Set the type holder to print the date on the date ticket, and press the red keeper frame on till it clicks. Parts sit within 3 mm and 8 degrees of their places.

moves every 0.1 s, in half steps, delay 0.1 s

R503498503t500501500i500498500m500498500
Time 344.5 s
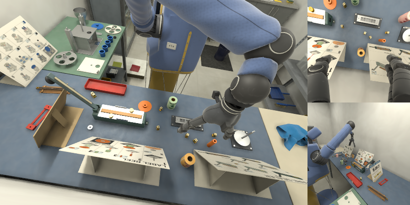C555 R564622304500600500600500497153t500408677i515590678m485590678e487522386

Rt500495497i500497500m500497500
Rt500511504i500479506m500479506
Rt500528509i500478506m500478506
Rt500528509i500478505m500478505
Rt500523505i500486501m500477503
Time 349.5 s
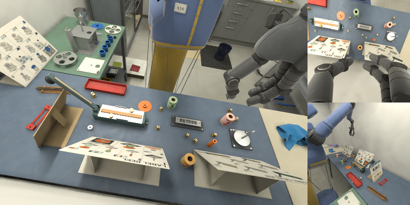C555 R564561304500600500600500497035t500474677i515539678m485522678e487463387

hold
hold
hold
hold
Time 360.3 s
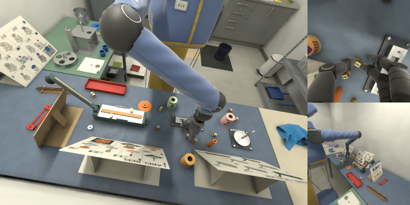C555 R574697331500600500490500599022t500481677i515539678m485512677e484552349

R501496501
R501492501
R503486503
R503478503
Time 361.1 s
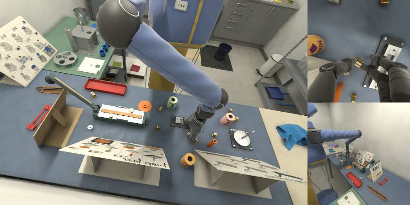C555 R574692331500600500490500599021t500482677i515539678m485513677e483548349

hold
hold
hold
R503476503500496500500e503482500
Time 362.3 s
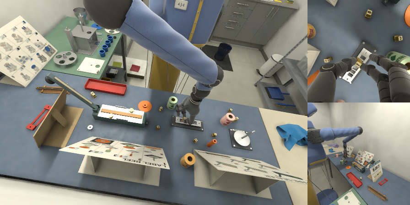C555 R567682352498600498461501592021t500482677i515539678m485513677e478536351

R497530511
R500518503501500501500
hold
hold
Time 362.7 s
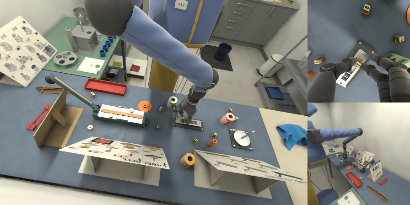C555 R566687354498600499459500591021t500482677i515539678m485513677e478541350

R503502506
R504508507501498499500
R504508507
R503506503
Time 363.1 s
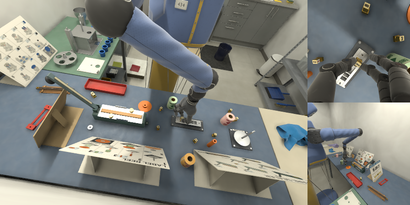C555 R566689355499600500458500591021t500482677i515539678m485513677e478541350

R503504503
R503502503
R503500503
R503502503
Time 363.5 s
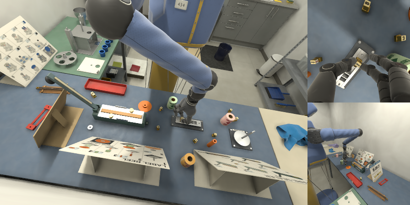C555 R566690355499600500458500591021t500482677i515539678m485513677e478543350

R501504501
R501504501
hold
hold
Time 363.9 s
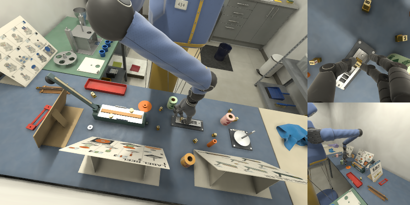C555 R566691355499600500458500591021t500482677i515539678m485513677e478544350

hold
R501502501
R501506501
R503508503
R503508503
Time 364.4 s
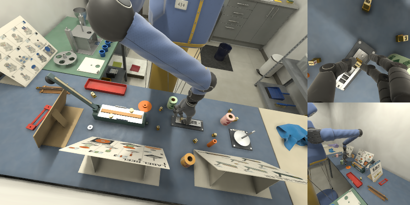C555 R566692355499600500458500591021t500482677i515539678m485513677e478545350

hold
hold
Rt500496500m500503500
Rt500497499
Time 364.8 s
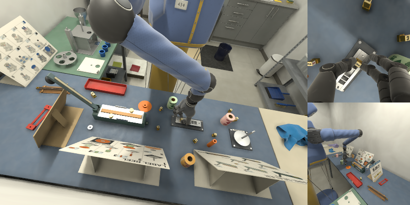C555 R567693355499600500458500591021t500483677i515539678m485513677e479545350

Rt500497499m500503500
Rt500496499m500503500
R501498501t500496499m500503499
Rt500495501m500504500
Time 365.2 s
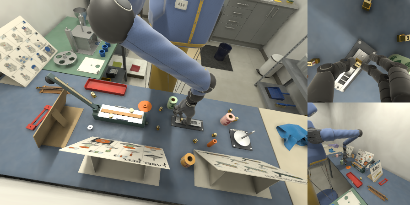C555 R566693355499600500458500591027t500479676i515539678m485517677e479546350

Rm500505501
hold
hold
R501478501
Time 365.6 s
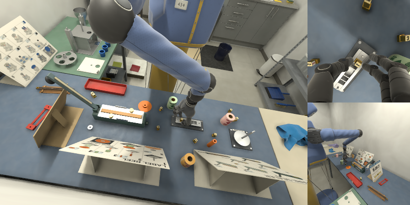C555 R566693355499600500458500591034t500474677i515539678m485521677e479546350

R493460499
R463456487500496500500e458460512
R430464475500490500500e433460519
R409478466500482500500e410470525
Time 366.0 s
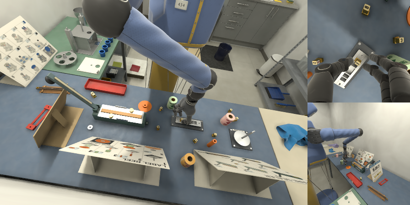C555 R563687354499600500457500590034t500474677i515539678m485522678e475540351

R401488461501478499500e410478528
R403498463501478499500e405506531
R413494464500480500500e403524532
R423500471500484500500
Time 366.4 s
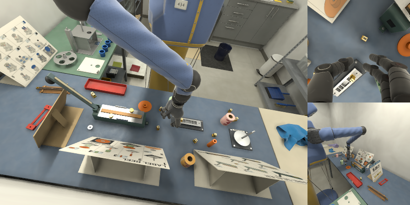C555 R544684346500600500445500583034t500474677i515539678m485522678e456536357

R437502476500490500500
R459510485499494501500
R479514493
R493510499
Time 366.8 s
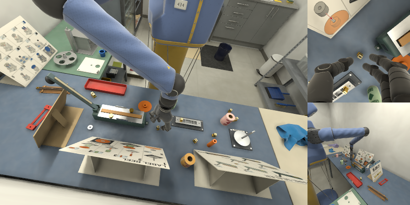C555 R530686340500600500438500578034t500474677i515539678m485522678e443538362

hold
R501498501
hold
R501500501
R502516507500502500500
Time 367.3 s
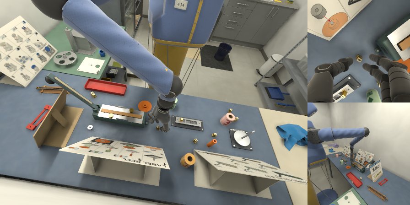C555 R528688340500600499438500578034t500474677i515539678m485522678e442539362

R502536510500504500500e492550500
R503544508e487568502
R502538504e490558502
R501520501e493530502
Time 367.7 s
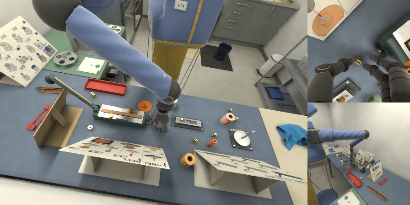C555 R528695341500600500439500579034t500474677i515539678m485522678e441547362

R503506503
hold
hold
Rt500505501m500497501
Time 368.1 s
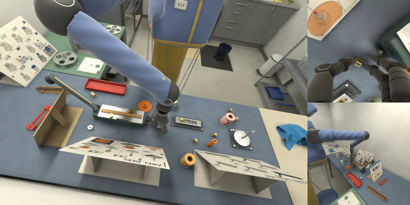C555 R528697341500600500439500579034t500474677i515539678m485522678e441551362

Rm500496500
Rt500506500m500495500
R501498501t500505499m500494499
Rm500494499
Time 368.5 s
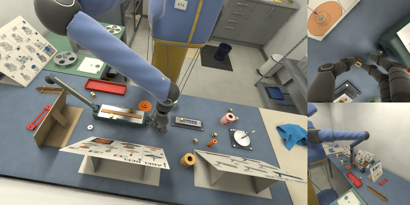C555 R528697341500600500439500579026t500480677i515539678m485518678e440551362

Rm500494499
Rm500494499
Rt500502500m500493498
Rm500492497
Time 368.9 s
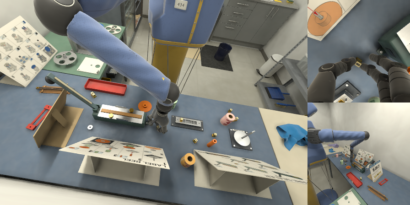C555 R528697341500600500439500579023t500481677i515539678m485513678e440551362

Rt500504499
Rt500505498m500492497
Rt500506498
hold
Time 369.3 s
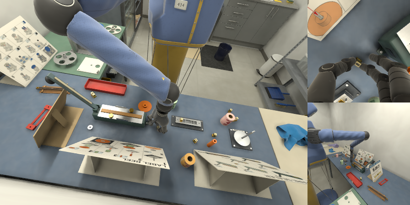C555 R528697341500600500439500579022t500481677i515539678m485512677e440551362

R501492501
R501486501
R503476503
R503470503
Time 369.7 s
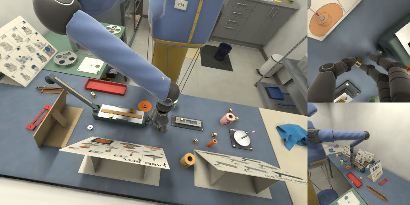C555 R528695341500600500439500579022t500481677i515539678m485512677e440550362

R501466501
R501470501
R501480501
hold
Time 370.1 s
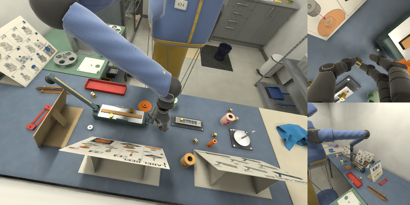C555 R528689341500600499439501579022t500481677i515539678m485512677e439546363

hold
hold
R506474503500502500500
R516454507500504500500
R551450518499508501500e536474485
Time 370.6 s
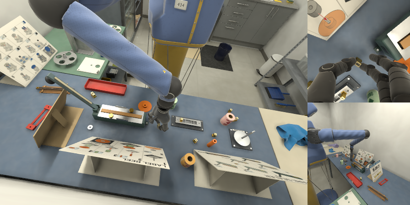C555 R528688341500600500439500580022t500482677i515539678m485512677e439545363

R588464529500512503500e569486469
R614478537500516503500e597502459
R621490538500520503500e602510459
R618494538500520503500
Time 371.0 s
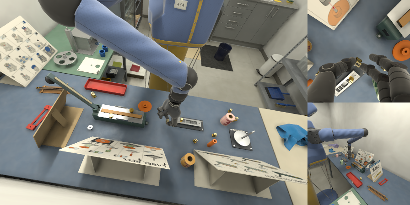C555 R544680346499600499446500584022t500482677i515539678m485512677e451542358

R611498537500516500500
R594510532500512500500
R573522525500508500500
R541532515
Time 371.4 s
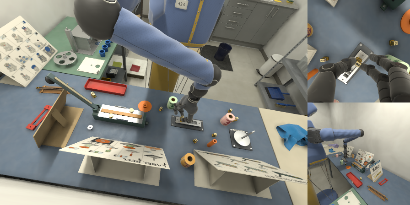C555 R566681353498600500457499590022t500482677i515539678m485512677e472546351

R516532507
R501522501e504514496
hold
hold
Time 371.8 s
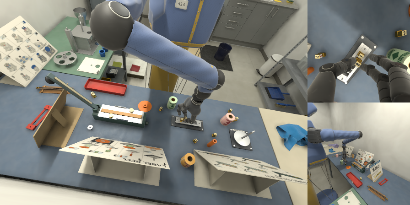C555 R571688355497600500458499591022t500482677i515539678m485512677e479551350

hold
R501502501
R501504501499500499500
R501506501
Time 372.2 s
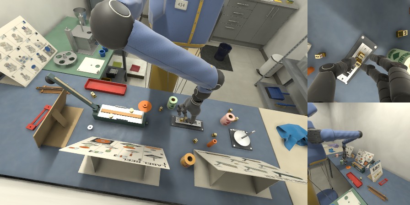C555 R571688355498600500458499591022t500482677i515539678m485512677e479551350

R500504503
R501504501
R501502501
R501502501
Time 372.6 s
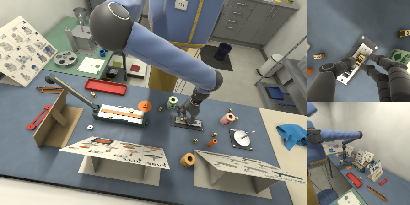C555 R571689354499600499458500591022t500482677i515539678m485512677e478552350

R503502503
R503504503
hold
R501502501
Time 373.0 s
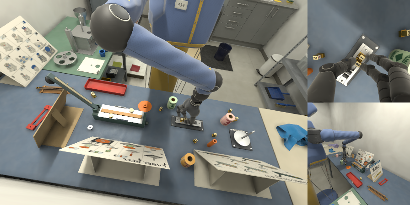C555 R571690354499600499458500591022t500482677i515539678m485512677e478553350

hold
hold
hold
R502502504
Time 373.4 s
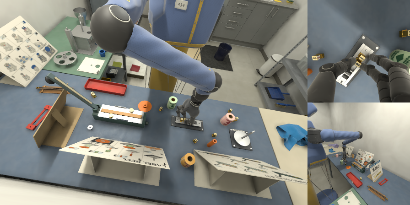C555 R571691354499600499458500591022t500482677i515539678m485512677e478553350

R502506504
R501508501
R501506501
R503504503
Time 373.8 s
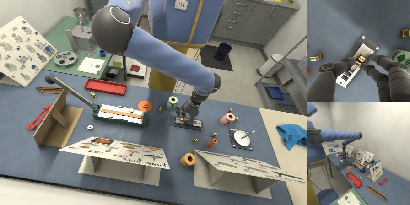C555 R571692354499600499458500591022t500482677i515539678m485512677e478554350

hold
hold
R501498501t500495500m500503500
Rt500497499
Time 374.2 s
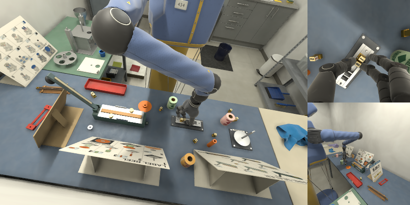C555 R571693355499600499458500591022t500481677i515539678m485512677e478555350

Rt500497499m500503500
Rt500495499m500503499
Rt500495501m500504500
Rt500497501m500505501
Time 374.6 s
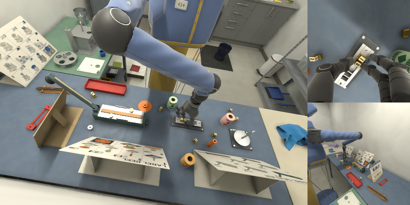C555 R571693355499600499458500591029t500476676i515539678m485516677e478555350

Rm500506501
hold
hold
R501484501
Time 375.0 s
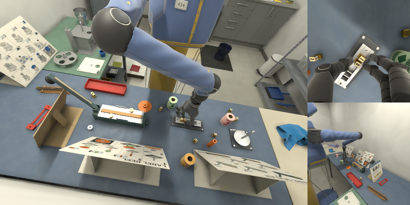C555 R571693355499600499458500591034t500474677i515539678m485522678e478555350

R503468503
R503450503
R502442504
R501442501
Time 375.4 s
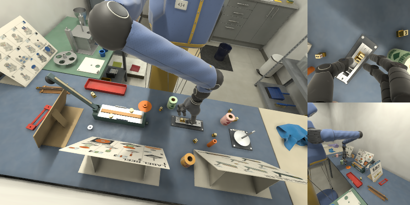C555 R571686355499600499458500591034t500474677i515539678m485523678e477551350

R503452503
R503472503
R503488500
hold
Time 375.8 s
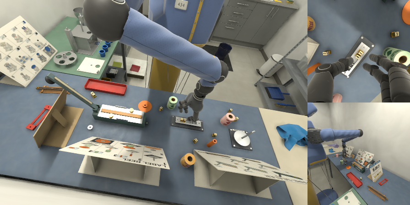C555 R571678355499600499458500591034t500474677i515539678m485523678e476545350

hold
B500501500
B497509504
B492523512
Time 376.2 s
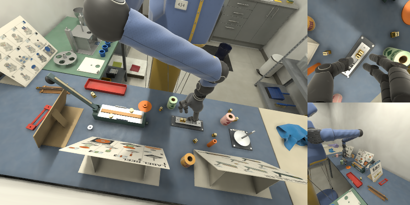C555 R572678354499600499458500591034t500474677i515539678m485523678e476545350

B488538519
B485546523
B484548523
B486542521
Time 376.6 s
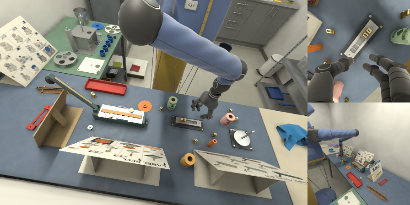C555 R597678360499600499453500588034t500474677i515539678m485523678e499545350

B491529514
B496513507
hold
hold
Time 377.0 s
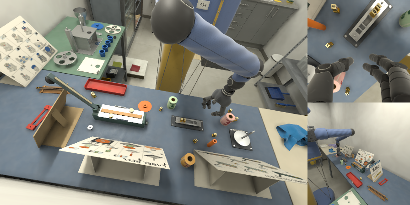C555 R611678364498600499450500587034t500474677i515539678m485523678e516545352

hold
hold
hold
hold
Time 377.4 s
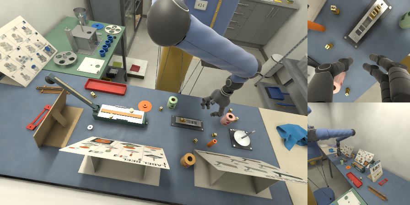C555 R611678364499600499450500587034t500474677i515539678m485523678e516545352

hold
R501498501500502500500
R516496507500512500500
R531494511500526500500
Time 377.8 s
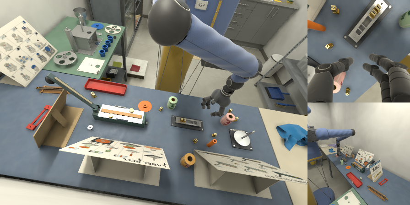C555 R611678364499600499451500587034t500474677i515539678m485523678e516545352

R548492516500546500500
R560492518500564500500
R563492518500574500500e549522497
R560492518499578499500e558490500
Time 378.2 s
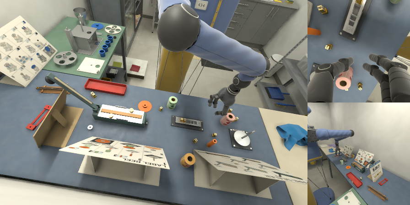C555 R623677368499600500493499600034t500474677i515539678m485523678e526549351

R557490518499580499500e559482501
R558490517499582499500
R554492516500584500500e545514502
R553494517500584500500e550492503
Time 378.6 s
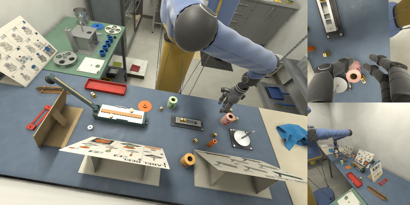C555 R633675371499600501543500590034t500474677i515539678m485523678e535547351

R554494513499584499500e548498504
R554494513499582499500e538522503
R553498511499584499500e547506506
R554498504499584499500e551490507
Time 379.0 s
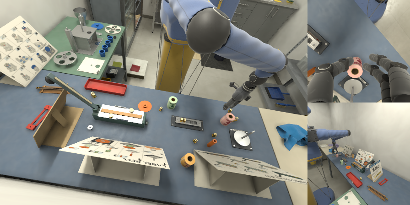C555 R644674373500600501587500549034t500474677i515539678m485523678e545549352

R557504501499584499500e548510507
R557510499500584500500e540532505
R552516492500582500500e547514509
R552518483499580499500e547512506
